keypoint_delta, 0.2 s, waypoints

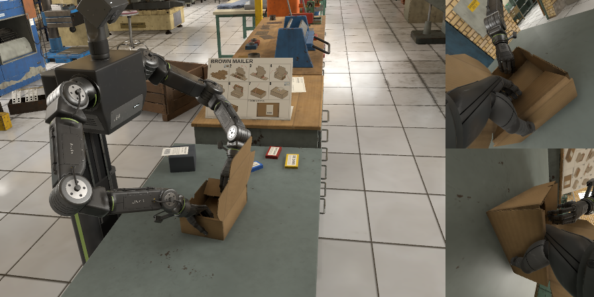R -110 875 1212, 53 79 -30, 36 11 93, 4, tips 13 29 104, 21 45 105, 2 45 105, -10 44 102, -23 43 91. L -34 836 1411, -1 100 -4, 40 4 92, 57, tips 12 -5 104, 17 -74 105, 3 -74 105, -10 -75 102, -23 -76 91. Base. Camera 900, -3 43 90, 100 6 0

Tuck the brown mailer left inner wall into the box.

R499508499504497502501496494t503529486i496486493m501493496r500497499l500500500 L500501499499499498503500506t500498500i500500500m500500500r500500500l500500501 B500500500
